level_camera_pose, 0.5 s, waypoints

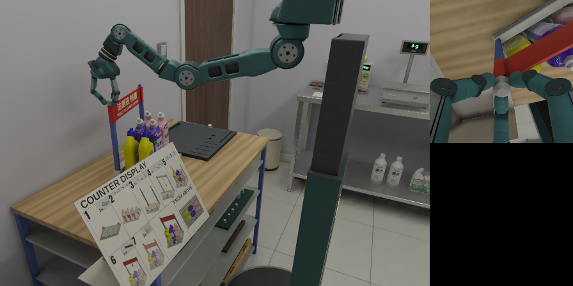R -379 351 1146, 1 100 4, 94 -3 34, 21, tips 0 -18 151, 16 9 151, -17 10 152. Base. Camera 718, 1 41 91, 100 -2 0
R405588537501600504594497534021t500500500i500500500m500500500 B500500500

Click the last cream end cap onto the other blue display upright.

R408580544501600504594497534028t500495501i503502501m498502501
